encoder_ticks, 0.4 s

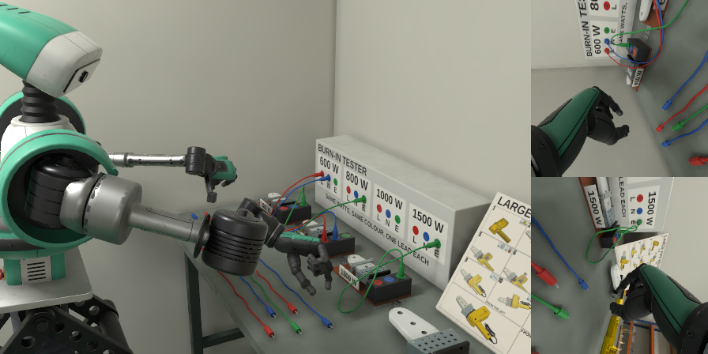R joints 76 31 -98 98 18 -101 57, 530 -195 900, 4 -73 -68, 100 -1 7, 11, tips 15 29 124, 15 65 125, 6 43 74, -10 40 66, -22 39 59. L joints 34 56 -43 111 0 -89 25, 512 393 940, 1 75 -66, -100 -3 -5, 11, tips 16 -29 124, 15 -65 125, 6 -44 74, -10 -40 66, -22 -39 59. Torso joints 293. Base. Camera -24 -1177 1559, 38 86 -34, 91 -41 -2
2916,2404,935,3159,2247,894,2694,11,15,29,124,15,65,125,6,43,74,-10,40,66,-22,39,59,2435,2681,1561,3316,2043,1037,2335,11,16,-29,124,15,-65,125,6,-44,74,-10,-40,66,-22,-39,59,293,0,0,2048

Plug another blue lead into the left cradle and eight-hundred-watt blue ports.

2879,2363,892,3068,2217,951,2702,11,15,29,124,15,65,125,6,43,74,-10,41,66,-21,39,59,2404,2612,1515,3180,1950,1133,2398,10,15,-29,124,15,-65,126,6,-44,75,-10,-40,66,-21,-39,59,293,0,0,2048
